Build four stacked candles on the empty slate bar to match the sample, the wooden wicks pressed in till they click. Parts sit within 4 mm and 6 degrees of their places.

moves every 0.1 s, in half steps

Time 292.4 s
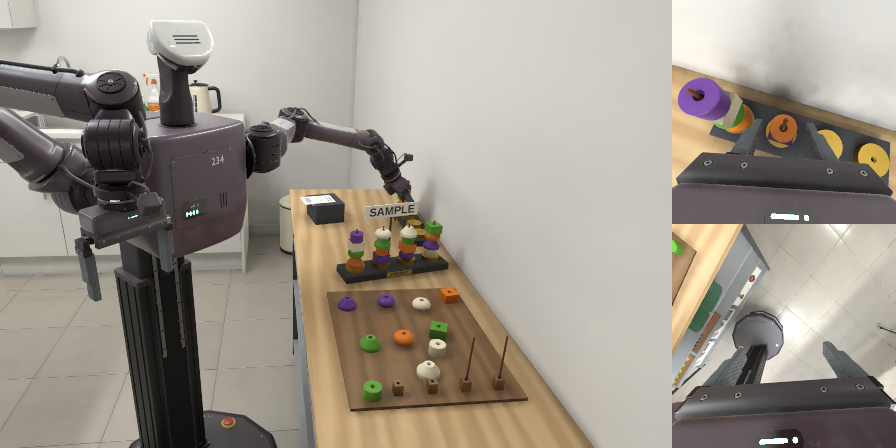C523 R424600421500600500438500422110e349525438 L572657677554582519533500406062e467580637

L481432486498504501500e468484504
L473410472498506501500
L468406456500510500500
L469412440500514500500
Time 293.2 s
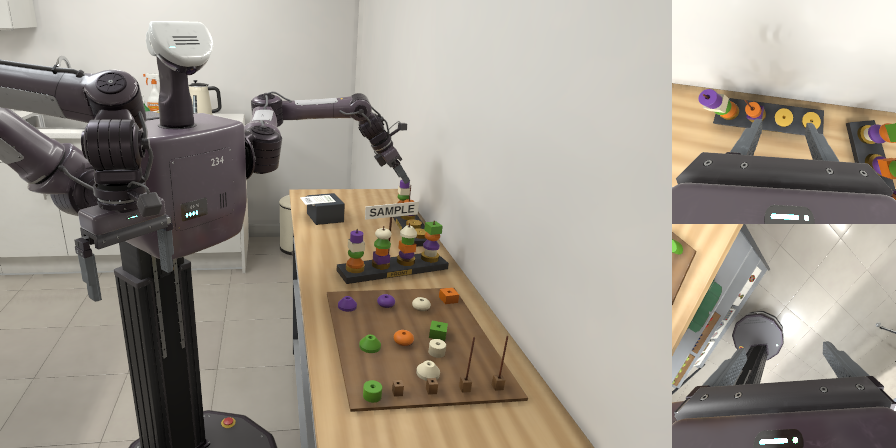C523 R424600421500600500438500422110e349525438 L561626653557582509515500401062e448571637

L475470393498528501500
L475480390500528500500
L476486387500530500500e481510499
L478486386498530501500
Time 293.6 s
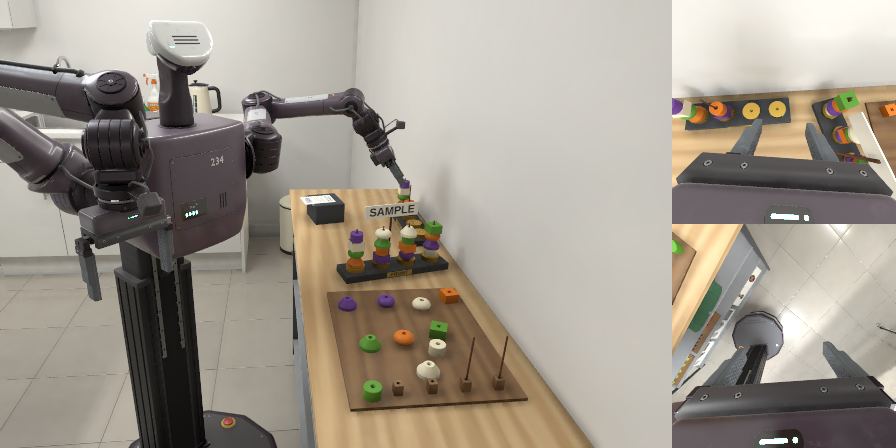C523 R424600421500600500438500422110e350525438 L556621630557582497493501400062e442571636

L476488387498530501500
L476490387497530499500
L476488387497528499500
L476488387498528501500e516508505
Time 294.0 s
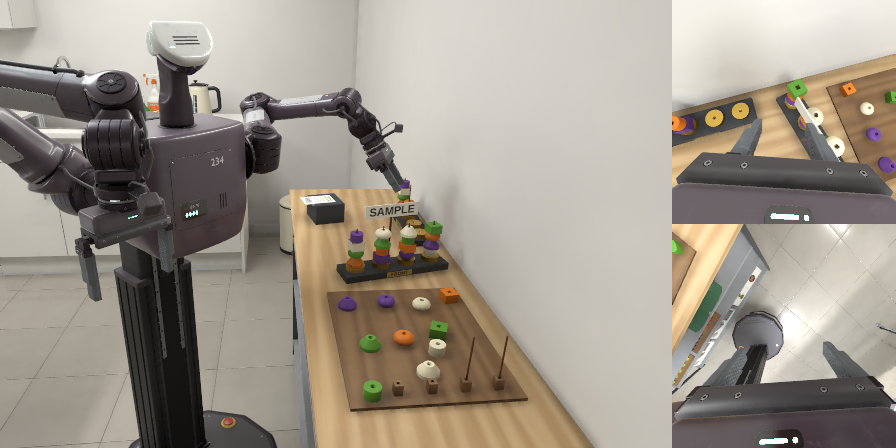C523 R424600421500600500438500422110e350525438 L551619605555582484472500404062e442571636

L476490387500530500500e525508504
L477490389500530500500e531506506
L475494390498530501500
L475498390498530501500
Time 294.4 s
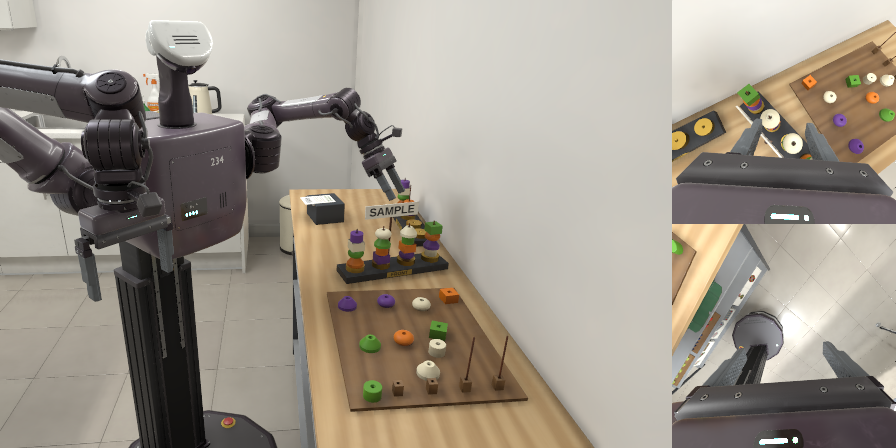C523 R424600420500600500438500422110e349525438 L546617580550582472451500413062e448572637

L475504390500528500500
L475510390500528500500
L475518393500528500500e568506499
L476524395497528499500e573510491
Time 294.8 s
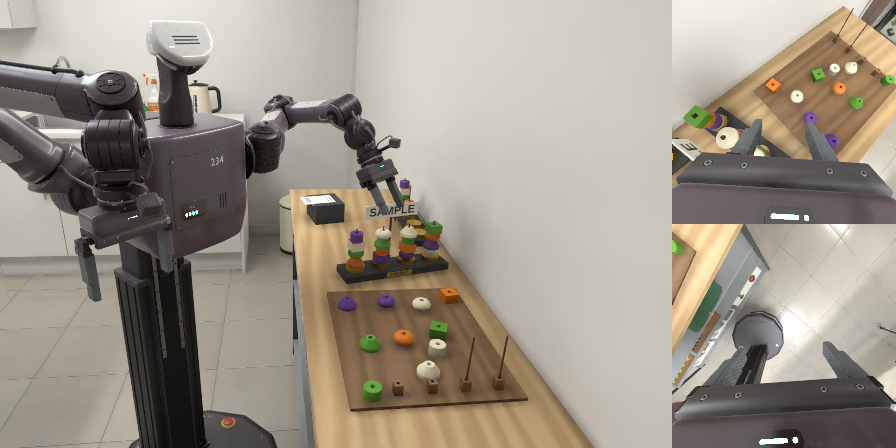C523 R424600420500600500438500422110e349525438 L541620556543582463434500425062e462572637

L477530396497528499500e579508486
L476536399500528500500
L474544400500526500500
L476548403500524500500
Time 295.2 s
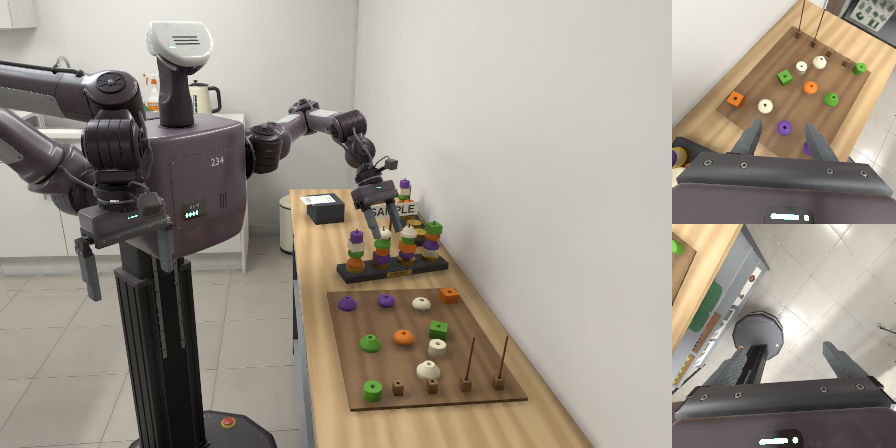C523 R424600420500600500438500422110e349525438 L536628533534582454420500440062e481574632

L478552407499524498500
L478558411499524498500
L476560412500524500500
L479560413500524500500
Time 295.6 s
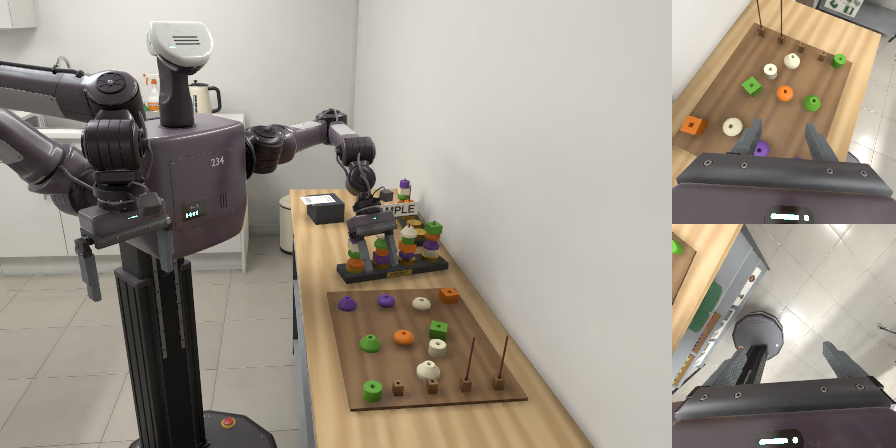C523 R424600420500600500438500422110e349525438 L531641513525582449410500456062e501580621

L479562413500522500500
L478562416498522501500
L480558419497522499500
L482552427499520498500e543536437
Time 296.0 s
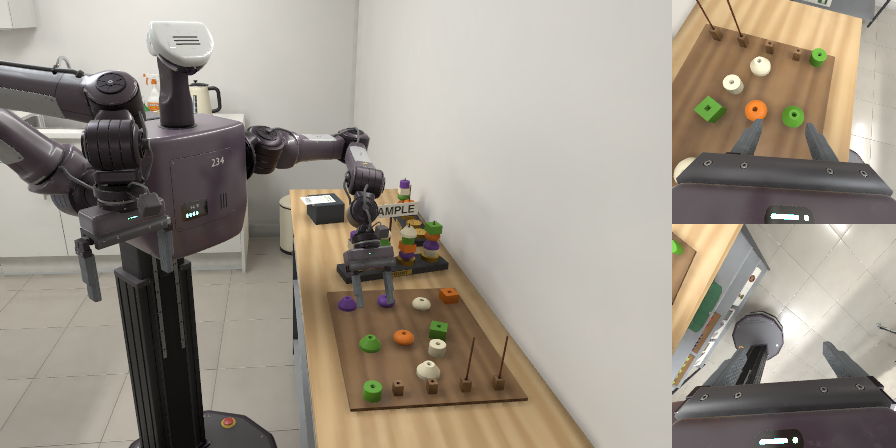C523 R424600420500600500438500422110e349526438 L527655494515582445404500473062e514590607

L487536448499514498500
L492520470499508498500
L493510488500504500500
L498502497
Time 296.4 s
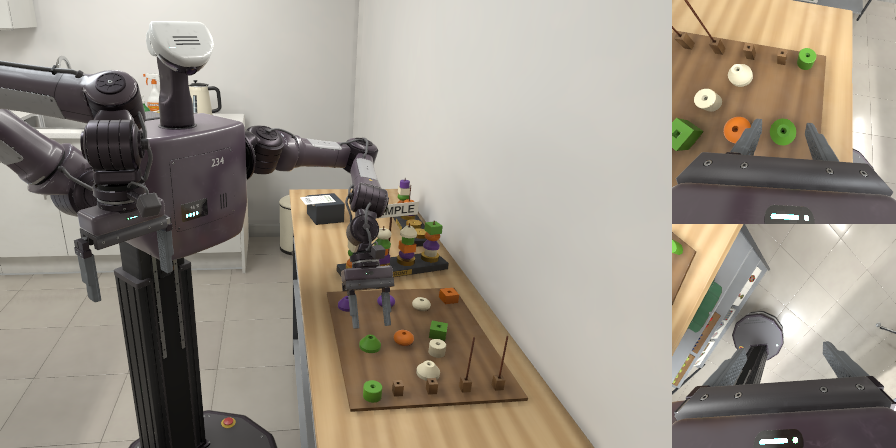C523 R424600420500600500438500422110e349526439 L525661485512582444402500480062e518594599

hold
hold
hold
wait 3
L499500503
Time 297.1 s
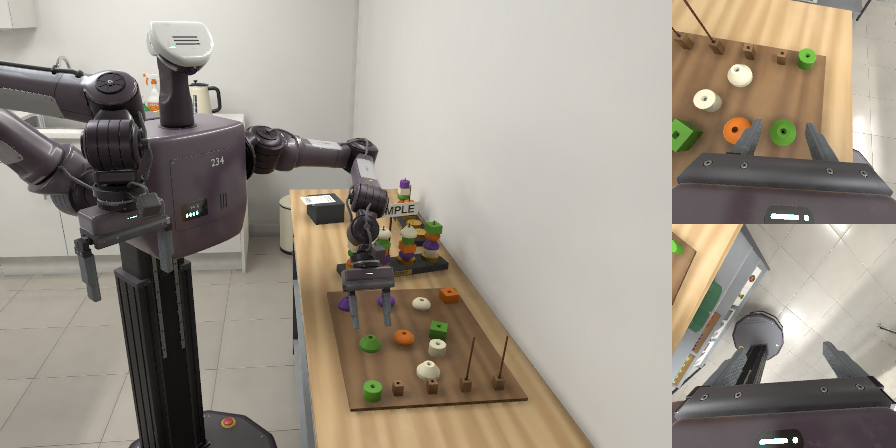C523 R424600420500600500438500422110e349526438 L525661485511582444402500480062e518594599

hold
hold
hold
L498512501
L497526499
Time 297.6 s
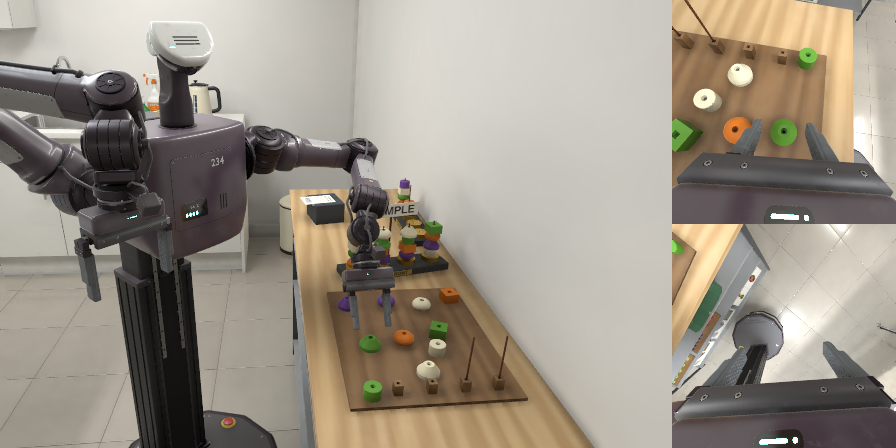C523 R424600420500600500438500422110e349526438 L525662486511582444402500480062e518594599

L497540499
L498544501
L498536501
L498522501
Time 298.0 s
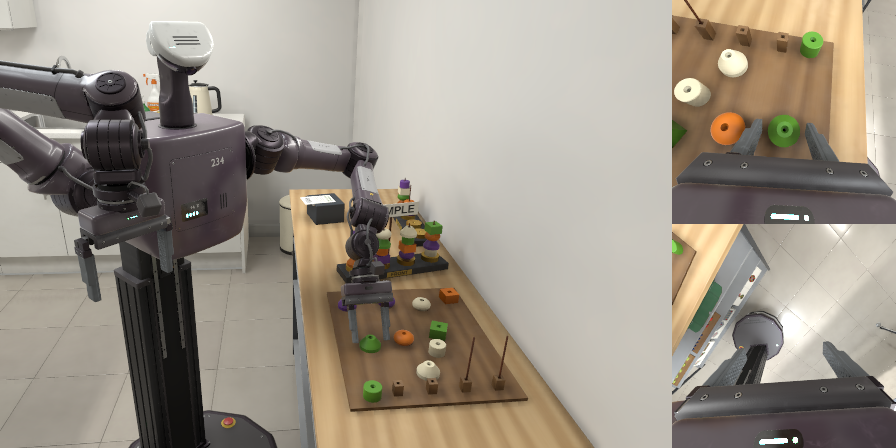C523 R424600420500600500438500422110e349526438 L525671485511582444402500480062e518597598

hold
L498500501
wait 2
L498498501500500500460
L498498501500500500460
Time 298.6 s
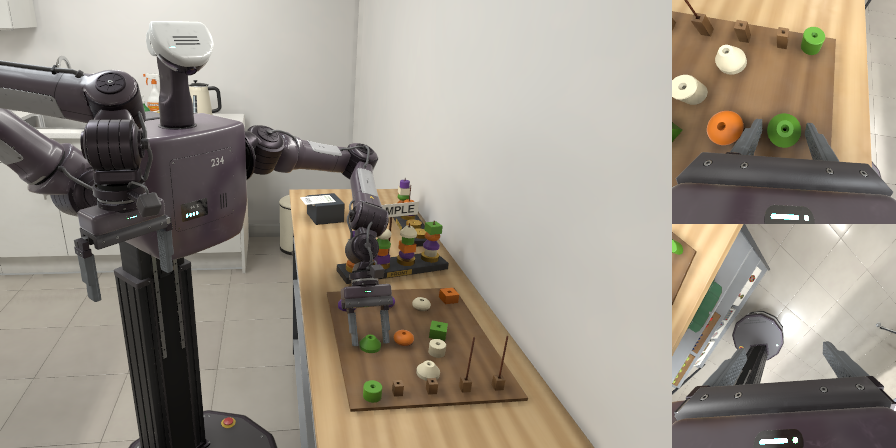C523 R424600420500600500438500422110e349526438 L525672485511582444402500480062e518598598

L498498501500500500460
hold
L498498501500500500460
L498498501500500500490
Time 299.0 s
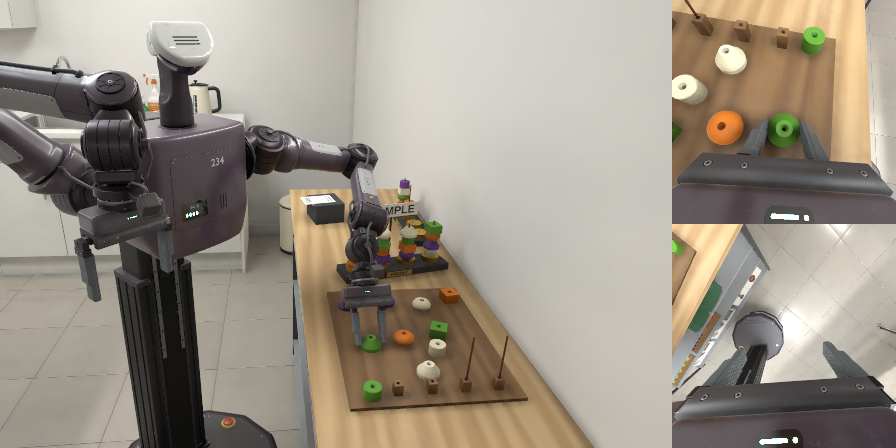C523 R424600420500600500438500422110e349526438 L525672485511582444402500480046e518598598

L498490501500500500490
L499476503500500500490
L506460519500496500500
L516448549500492500500
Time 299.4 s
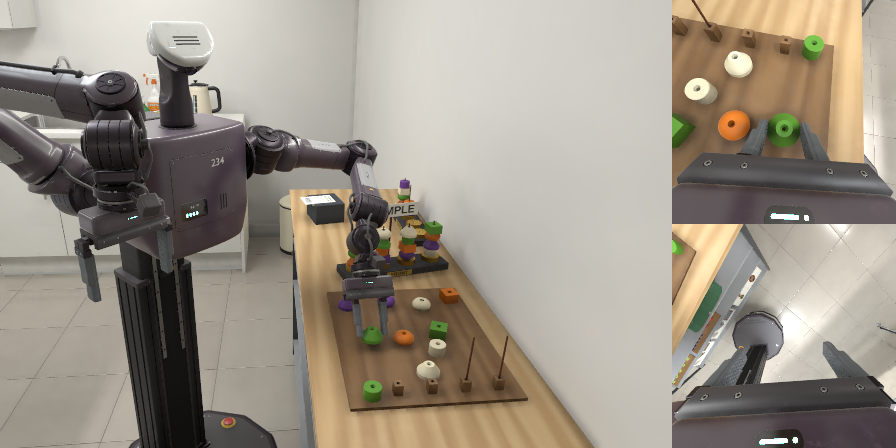C523 R424600420500600500438500422110e349526438 L526666488512582444402500478046e518595600

L525442573500488500500
L529444585500484500500
L532448590500482500500
L535452591500482500500
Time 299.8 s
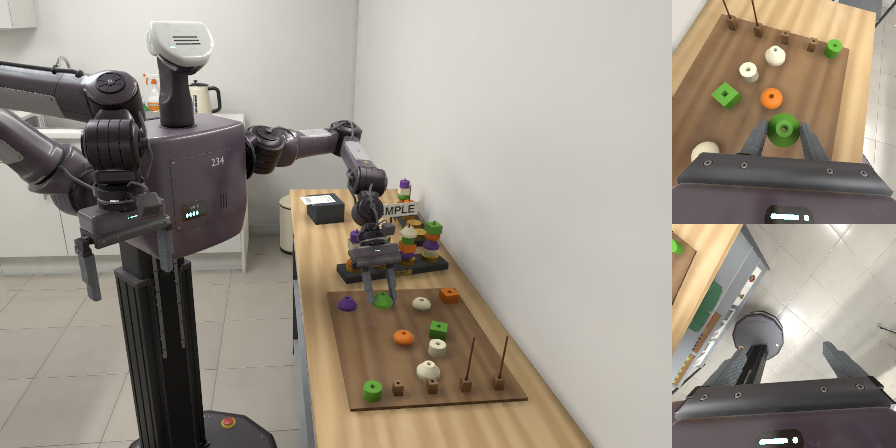C523 R424600421500600500438500422110e349526438 L533654507519582446406500466046e508585615

L535454591500482500500
L533454592500482500500
L534456593500482500500
L534458593500482500500e427474538
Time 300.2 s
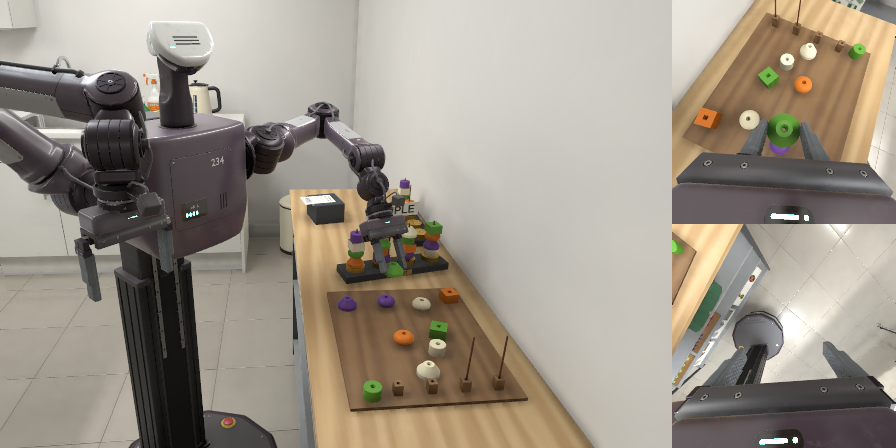C523 R424600420500600500438500422110e349525438 L541644528527582449412500453046e491574627

L534458593500482500500
L534458593500482500500
L533458596502482499500
L532456594502482499500
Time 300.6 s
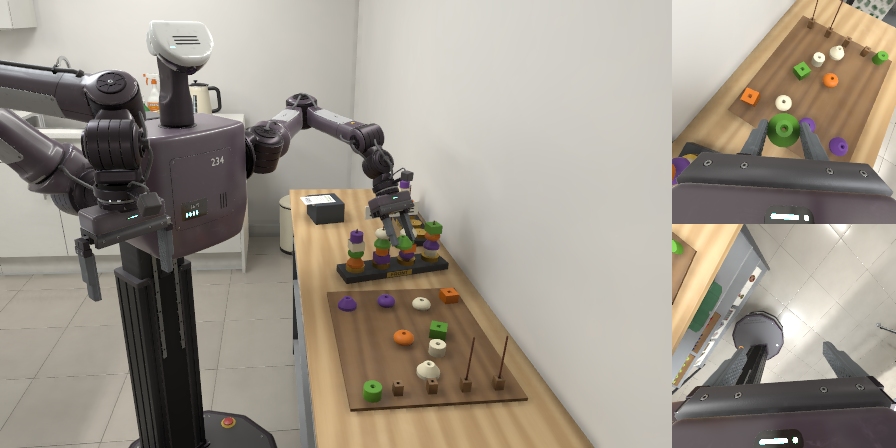C523 R424600421500600500438500422110e349525438 L549635549534582453419500442046e475569634

L534456593500482500500
L534458593500482500500e458492507
L534456593500482500500e464496506
L532456594500482500500e471492502
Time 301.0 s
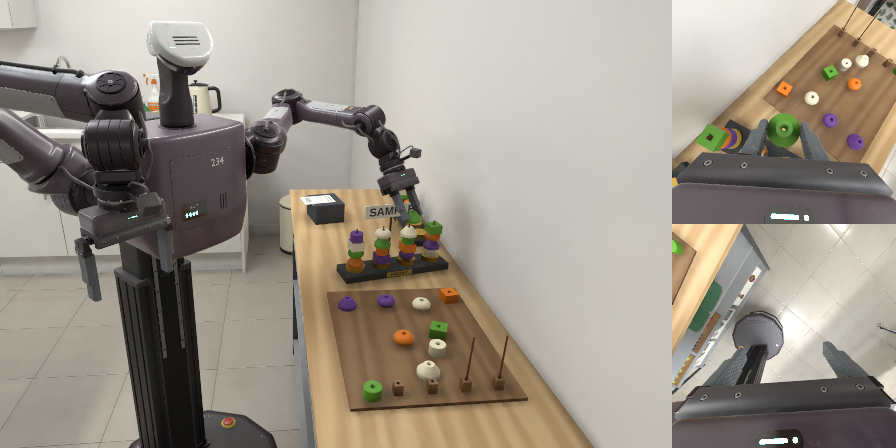C523 R424600421500600500438500422110e349526438 L557626569540582458428500431046e465567635

L531458597500482500500e478490501
L529460598502482499500
L526464600502480499500
L522468600500480500500
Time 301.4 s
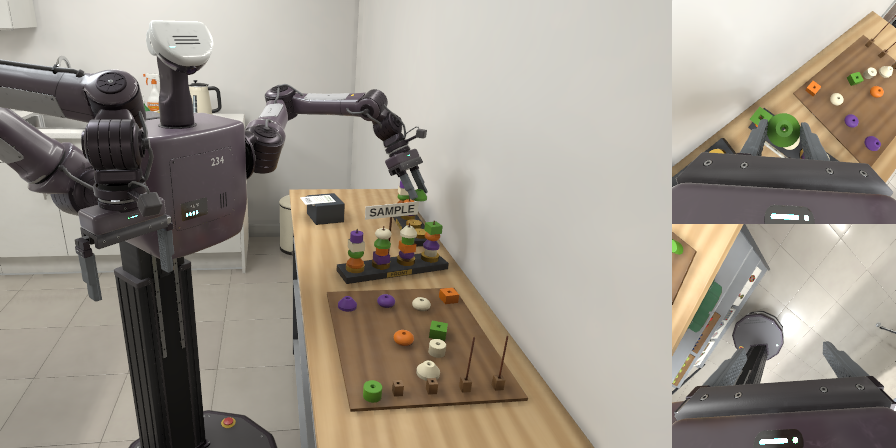C523 R424600421500600500438500422110e349525438 L564618591545582465438500421046e460564635

L518472602500480500500
L515478604502480499500
L509482607502480499500e490494499
L503488608500480500500
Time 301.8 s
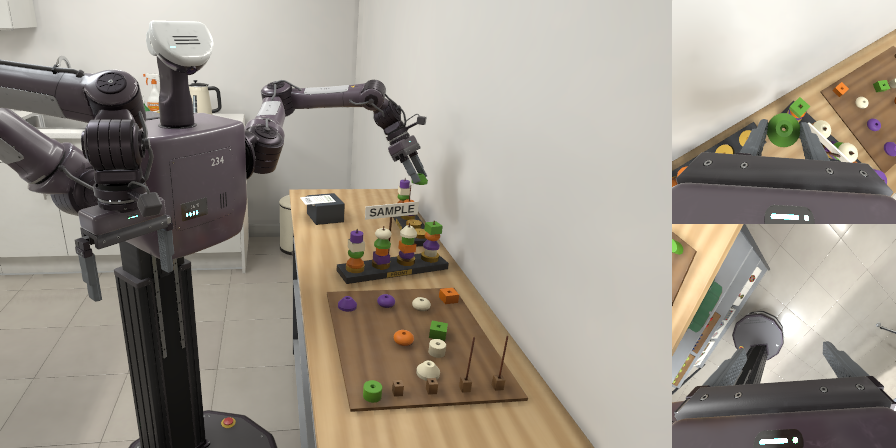C523 R424600421500600500438500422110e349525438 L567614615550582472451500413046e457561635

L499494608500480500500
L494500609502480499500
L490504609502480499500
L484510607500480500500
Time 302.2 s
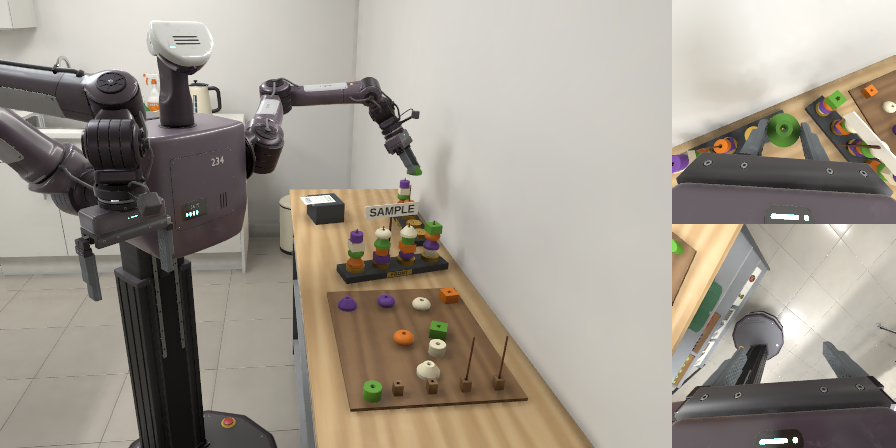C523 R424600421500600500438500422110e349525438 L567614639554582480465500406046e456560634

L481514606500480500500
L481518606502482499500
L482524604502482499500e511512503
L483528601500482500500e516518505
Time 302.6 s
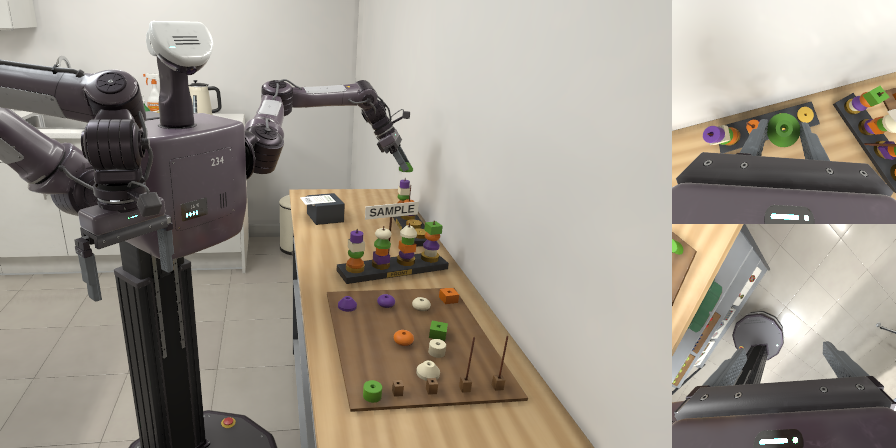C523 R424600421500600500438500422110e349525438 L563619662556582487478500402046e456561635

L482538595500482500500
L485546584502484499500
L489544559502488499500
L492532527
